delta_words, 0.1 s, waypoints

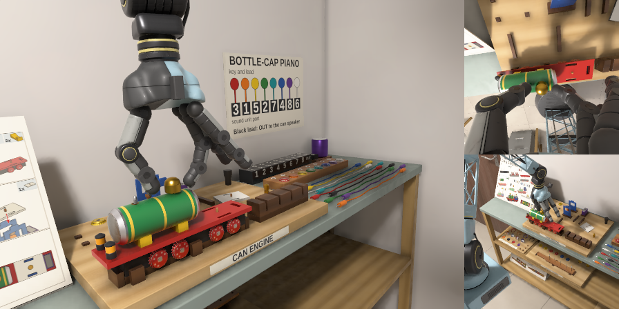R -103 122 478, 0 100 0, 85 0 53, 39, tips 0 -32 176, 30 119 162, 0 30 178, -30 121 160. Camera 280, -1 19 98, 100 6 0

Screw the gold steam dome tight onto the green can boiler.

R down 1 near 1 ccw 1 close 1t500500500i500504496m500500500r500502498
